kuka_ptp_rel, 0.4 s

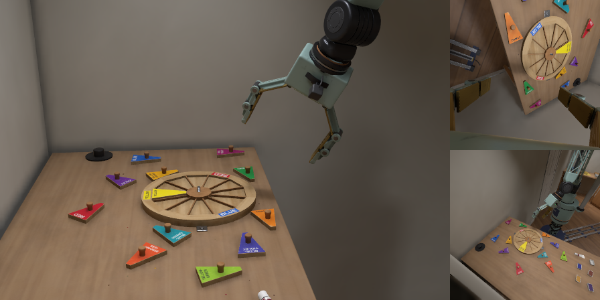R joints -36 24 142 63 -22 41, 574 255 147, 50 -5 -86, 82 34 46, 176. Torso joints 143. Base. Camera -56 1311 577, 56 -75 -35, -80 -60 0

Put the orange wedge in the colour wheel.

PTP_REL {A1 -6.13, A2 3.07, A3 0.17, A4 3.66, A5 -6.18, A6 -9.93}
